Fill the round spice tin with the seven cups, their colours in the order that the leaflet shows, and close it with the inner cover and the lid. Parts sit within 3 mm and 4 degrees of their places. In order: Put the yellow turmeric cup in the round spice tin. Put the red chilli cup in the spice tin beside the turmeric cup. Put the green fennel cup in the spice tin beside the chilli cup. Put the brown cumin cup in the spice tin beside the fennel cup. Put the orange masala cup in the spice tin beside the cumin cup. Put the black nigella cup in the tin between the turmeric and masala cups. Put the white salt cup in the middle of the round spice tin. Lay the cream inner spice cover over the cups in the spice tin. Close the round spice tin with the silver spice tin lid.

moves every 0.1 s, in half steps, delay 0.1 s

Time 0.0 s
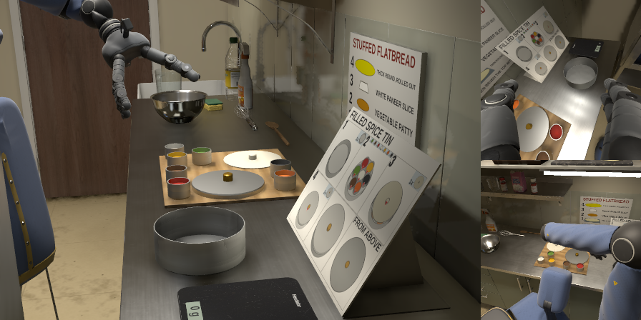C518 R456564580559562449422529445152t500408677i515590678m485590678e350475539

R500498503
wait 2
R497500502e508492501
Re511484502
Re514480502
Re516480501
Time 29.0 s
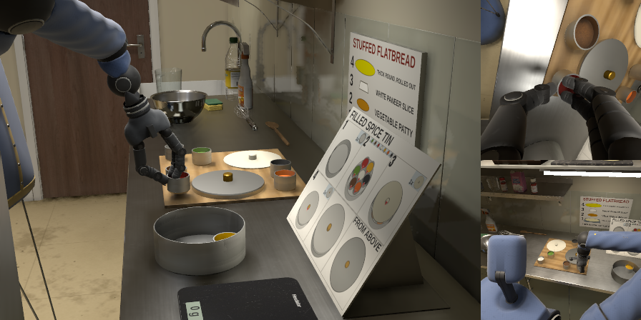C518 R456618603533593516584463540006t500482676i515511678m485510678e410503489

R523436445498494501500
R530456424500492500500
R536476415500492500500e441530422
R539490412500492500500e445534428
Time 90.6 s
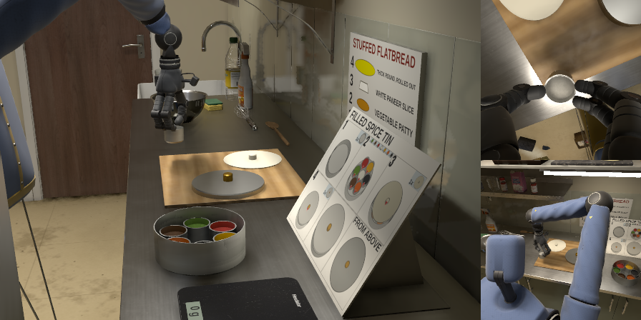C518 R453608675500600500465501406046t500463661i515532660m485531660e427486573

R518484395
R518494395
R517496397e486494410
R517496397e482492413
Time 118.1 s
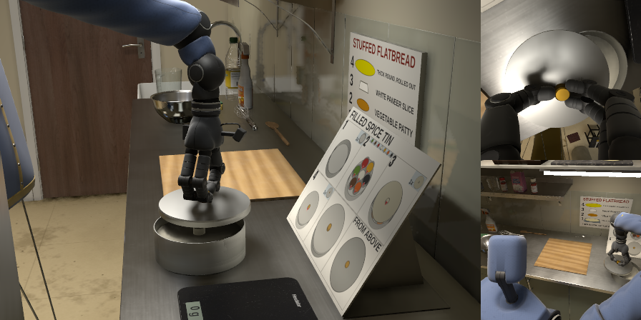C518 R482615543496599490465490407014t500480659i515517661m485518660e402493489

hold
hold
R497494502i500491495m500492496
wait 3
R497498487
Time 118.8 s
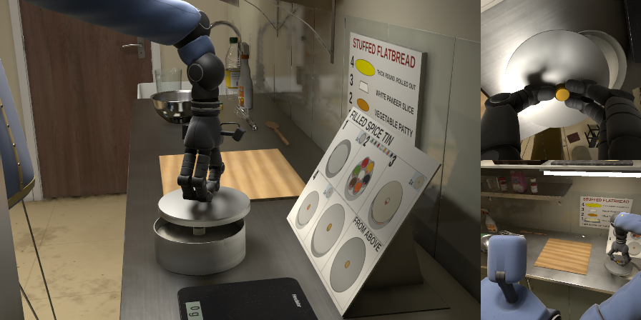C518 R482615543496599490465490407014t500480659i515516660m485518660e402493489

R494500469
R491502452
R489504443497500500500
R489502453
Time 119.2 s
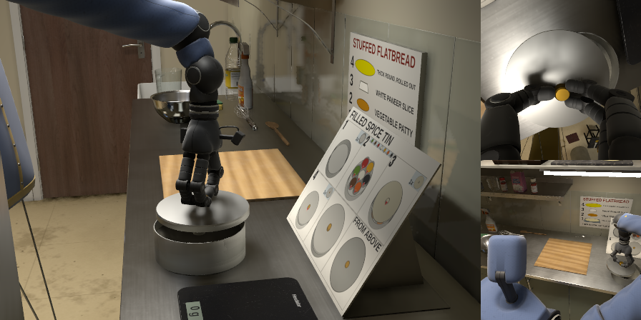C518 R481616535496599490465490407014t500480659i515516660m485518660e398494483

R493500470
R496500485
R498502497
R498506501e507504502
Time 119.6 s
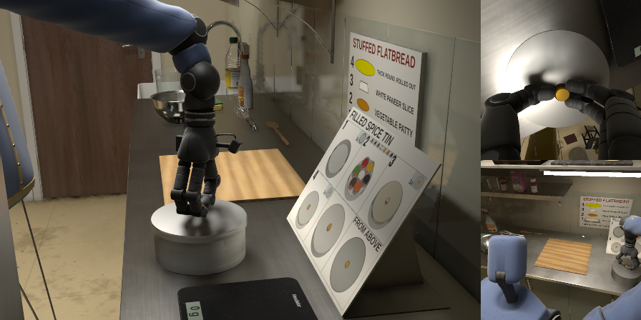C518 R480617528496599490465489407014t500480659i515516660m485518660e396495480

R500508503e507504502
R498506504
R497506502
R497504502
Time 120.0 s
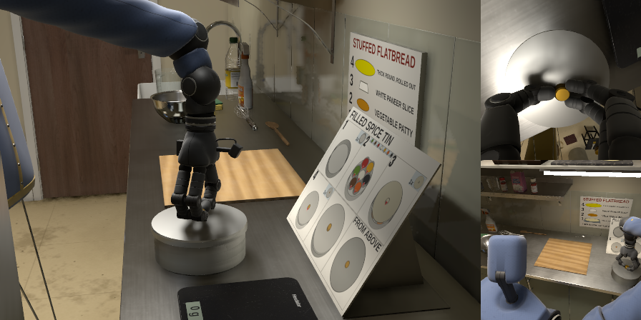C518 R480620528496599489465489407014t500480659i515516660m485518660e397496481

R498502504
hold
hold
R498496501
hold
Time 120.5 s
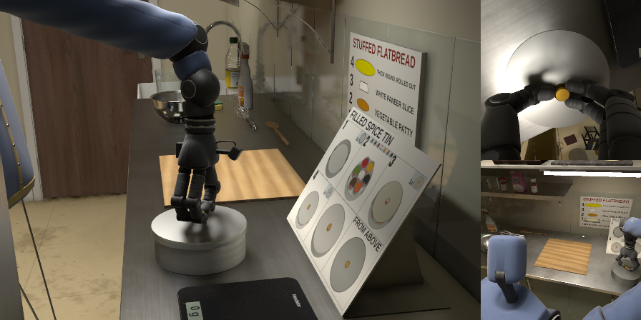C518 R480621528496599489465489407014t500480659i515516660m485517660e397496481

hold
R498496504
R498498504t500507497i500492496m500493497
Rt500503499i500497499m500497499
R498500504t500499500i500501500m500501500
Rt500498500i500502500m500502500
Rt500497500i500503500m500503500
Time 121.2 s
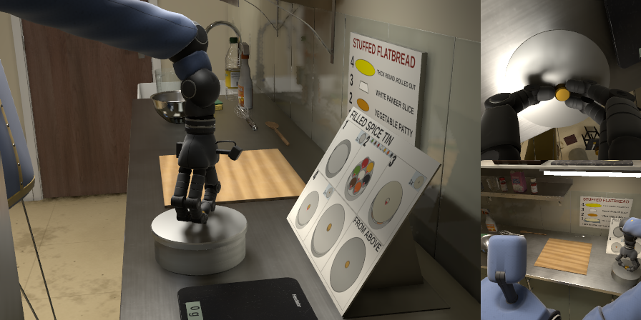C518 R480621528496599489465489407017t500479659i515518661m485519660e397496481

Rt500496500i500504500m500504500
Rt500490500i500512500m500511500
Rt500484502i500515500m500513500
Rt500484502i500511500m500510500
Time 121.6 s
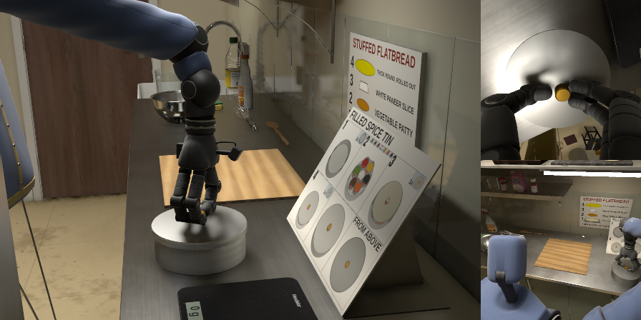C518 R480621529496599489465489407036t500470659i515528661m485528660e397496481

R498498501t500488502
R498498501t500492502m500501500
R498486501t500495501i500500499
R497470502t500498500
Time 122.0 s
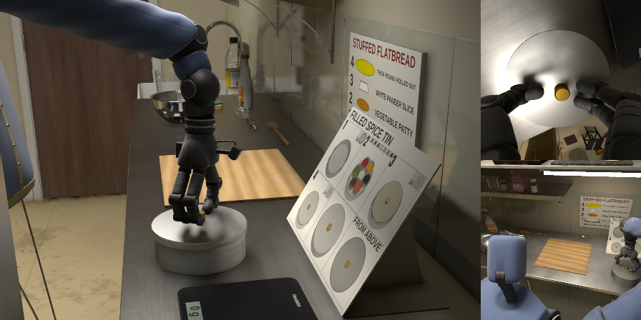C518 R480620528496599490465489407052t500458660i515533660m485533660e397496480

R488448507499500496500t500504499
R475430507500500490500t500507499
R454434510500498480500t500506499e427476460
R435450514501498472500t500504499
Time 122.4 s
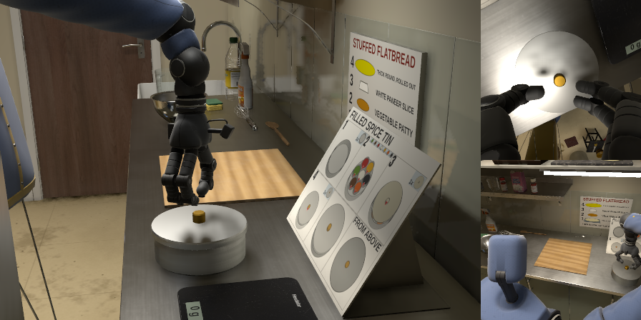C518 R475607530505599490465492407047t500464659i515533660m485533660e386490476

R428466517500498467500
R429476516500498467500
R435482517500498470500e423516445
R439486516501498474500e432516454
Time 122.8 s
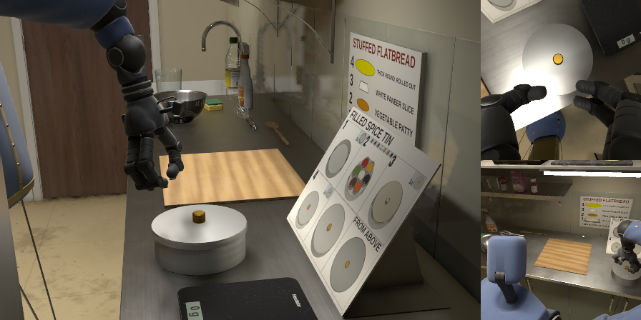C518 R460601533530595490465501406045t500465658i515533660m485533660e367491463

R453490514501498479500e445516464
R467492510502500486500e464516472
R482494506501500494500
R492498503
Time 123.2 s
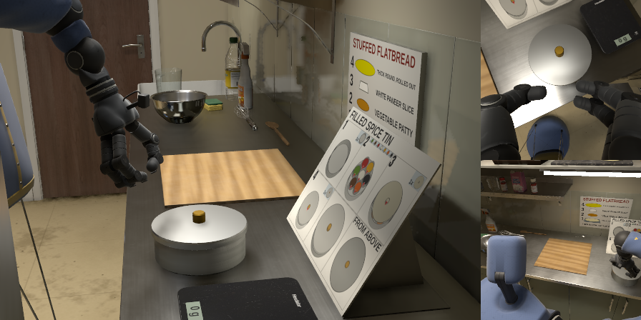C518 R453600535541591491466506406045t500465658i515533660m485533660e359493458

R498498501500500500500
hold
hold
hold
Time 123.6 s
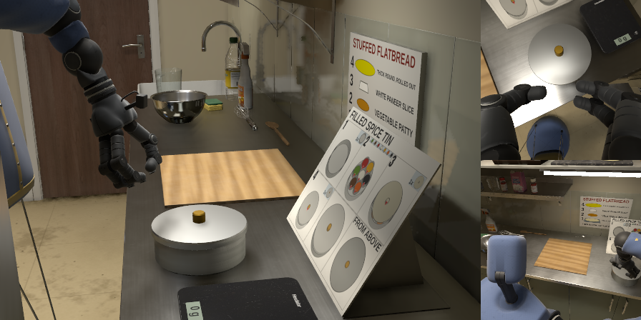C518 R453600534541591491466506406045t500465658i515533660m485533660e358493457

hold
hold
hold
hold
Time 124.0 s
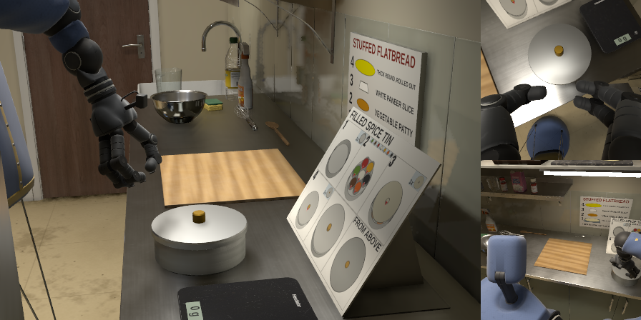C518 R453600534541591491466506406045t500465658i515533660m485533660e358493457

hold
hold
hold
hold
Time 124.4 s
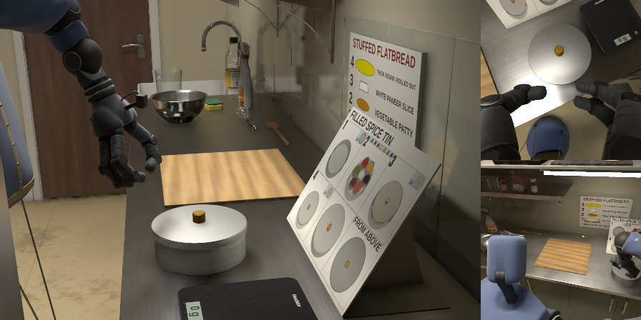C518 R453600534541591491466506406045t500465658i515533660m485533660e358493457

done
